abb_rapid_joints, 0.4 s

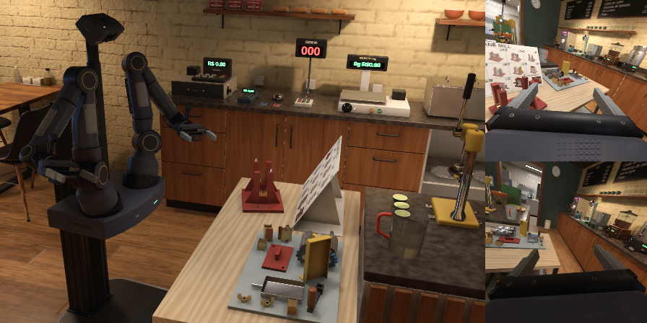R joints 80 -27 -23 139 83 82 27, 216 -441 318, 96 -26 -7, -22 -92 34, 110. L joints 47 -17 -2 150 84 73 38, 325 204 267, 82 -57 -7, -56 -82 11, 110. Torso joints 482. Base. Camera 1107 -1487 886, -31 88 -36, 94 34 3
T_ROB_R: MoveAbsJ [80.0,-27.5,-23.2,139.5,83.4,82.2,27.0], vmax, fine, tool0;
T_ROB_R: g_MoveTo 110.0;
T_ROB_L: MoveAbsJ [46.9,-17.0,-2.3,150.2,84.0,73.0,38.4], vmax, fine, tool0;
T_ROB_L: g_MoveTo 110.0;
Set_torso [481.9];
Set_base [0.0,0.0,0.0];

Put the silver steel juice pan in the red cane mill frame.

T_ROB_R: MoveAbsJ [80.0,-27.5,-23.2,139.5,83.5,82.1,26.9], vmax, fine, tool0;
T_ROB_L: MoveAbsJ [46.9,-16.9,-2.3,150.2,84.1,72.9,38.3], vmax, fine, tool0;
Set_base [22.1,-19.4,8.1];
